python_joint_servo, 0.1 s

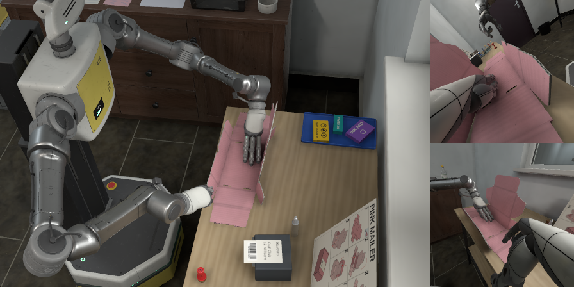R joints 40 83 -67 135 62 -24 44, 471 -210 847, -21 41 -89, 85 53 5, 47, tips 12 8 133, 16 95 135, 6 47 81, -11 44 71. L joints 30 35 -31 96 79 -71 -51, 596 144 714, 3 -13 -99, -5 99 -13, 37, tips 31 -107 97, 29 -155 106, 5 -166 110, -19 -155 107. Torso joints 665. Base. Camera 806 -1146 2259, -17 63 -76, 98 19 -6
right.servo_j([0.690, 1.452, -1.169, 2.356, 1.089, -0.418, 0.774])
right.gripper.move(0.047)
right.move_thumb(0.012, 0.008, 0.133)
right.move_index(0.016, 0.095, 0.135)
right.move_middle(0.006, 0.047, 0.081)
right.move_ring(-0.011, 0.044, 0.071)
left.servo_j([0.522, 0.607, -0.540, 1.669, 1.377, -1.247, -0.898])
left.gripper.move(0.037)
left.move_thumb(0.031, -0.107, 0.097)
left.move_index(0.029, -0.155, 0.106)
left.move_middle(0.005, -0.166, 0.110)
left.move_ring(-0.019, -0.155, 0.107)
torso.move(0.665)
base.move(0.000, 0.000, 0.000)

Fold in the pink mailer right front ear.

right.servo_j([0.523, 1.393, -1.038, 2.372, 0.807, -0.485, 1.094])
right.gripper.move(0.040)
right.move_thumb(0.012, 0.013, 0.133)
right.move_index(0.016, 0.089, 0.135)
right.move_middle(0.006, 0.047, 0.080)
right.move_ring(-0.011, 0.044, 0.072)
left.servo_j([0.536, 0.606, -0.577, 1.661, 1.327, -1.265, -0.863])
left.gripper.move(0.021)
left.move_thumb(0.030, -0.104, 0.101)
left.move_index(0.029, -0.153, 0.106)
left.move_middle(0.006, -0.145, 0.128)
left.move_ring(-0.019, -0.159, 0.099)
